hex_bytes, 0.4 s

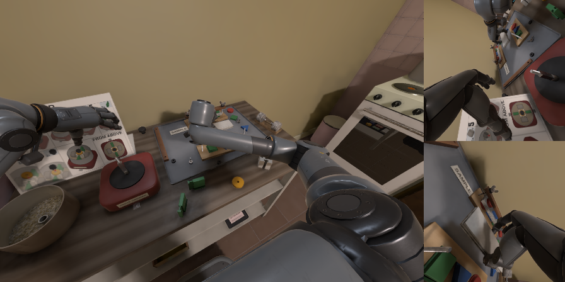R 9 414 522, 47 84 26, -36 -8 93, 31, tips 16 12 124, 26 75 125, 6 44 67, -13 41 58. L -371 311 353, -30 86 42, -73 8 -67, 96, tips 17 13 122, 29 -106 123, 6 -107 125, -18 -107 121. Base. Camera 508, 0 70 71, 100 0 0

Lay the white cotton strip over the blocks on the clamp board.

6F052E8357D77FB7C3D468008008008008008008008007EE7FE80A7F2800800800800800800000800800800800800800800800800800800800800800800
